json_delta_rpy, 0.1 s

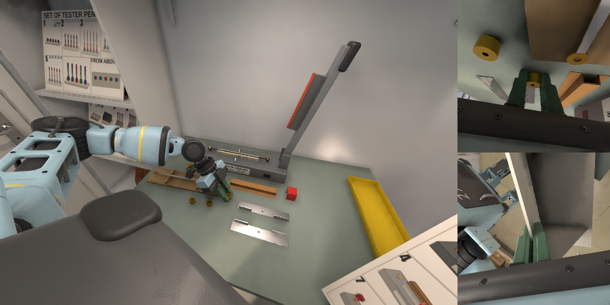R 352 -311 281, -41 28 -87, 72 -49 -50, 3. L 437 252 16, 10 -57 -82, 99 16 1, 19. Base. Head 37 39. Camera 173 51 484, 62 46 -63, 60 -80 0

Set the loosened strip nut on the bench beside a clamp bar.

{"right": {"grip": 0.00}, "left": {"grip": 0.33}}
